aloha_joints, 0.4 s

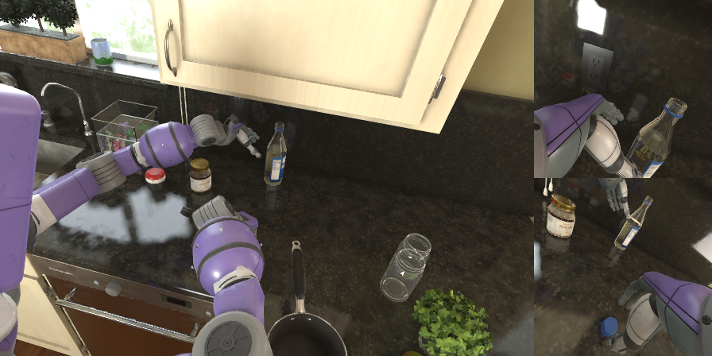R joints 134 12 -101 91 -109 61 -119, 564 99 62, 0 0 -100, 90 43 0, 52, tips 15 13 125, 23 80 126, 6 80 125, -10 40 66. L joints 107 44 -54 65 -144 59 -80, 777 375 148, 68 -33 -65, -44 -90 0, 89, tips 15 5 125, 21 -98 125, 4 -99 125, -13 -99 122. Torso joints 369. Camera 289 -379 726, 46 64 -62, 84 -53 9
[1.865, 0.766, -0.939, 1.133, -2.515, 1.034, -1.400, 0.93, 0.015, 0.005, 0.125, 0.021, -0.098, 0.125, 0.004, -0.099, 0.125, -0.013, -0.099, 0.122, 2.344, 0.215, -1.756, 1.581, -1.897, 1.065, -2.075, 0.54, 0.015, 0.013, 0.125, 0.023, 0.080, 0.126, 0.006, 0.080, 0.125, -0.010, 0.040, 0.066, 0.369]

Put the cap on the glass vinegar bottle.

[1.866, 0.751, -0.943, 1.113, -2.529, 1.025, -1.392, 0.88, 0.015, 0.002, 0.126, 0.021, -0.096, 0.126, 0.004, -0.098, 0.125, -0.013, -0.096, 0.122, 2.338, 0.214, -1.760, 1.580, -1.906, 1.060, -2.072, 0.48, 0.015, 0.017, 0.125, 0.023, 0.078, 0.126, 0.006, 0.078, 0.125, -0.010, 0.041, 0.066, 0.369]
